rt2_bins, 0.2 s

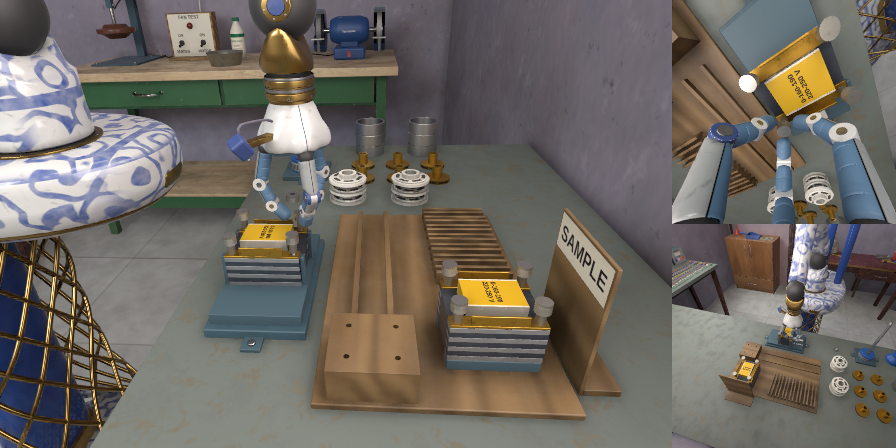R 439 -50 95, 0 1 -100, -48 88 1, 24, tips 0 -20 147, 18 10 146, -17 10 146. Base. Camera 541 -579 355, -9 88 -47, 100 8 -3

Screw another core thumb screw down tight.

0 128 128 128 128 127 207 221 128 131 128 126 127 128 130 127 128 128 128 128
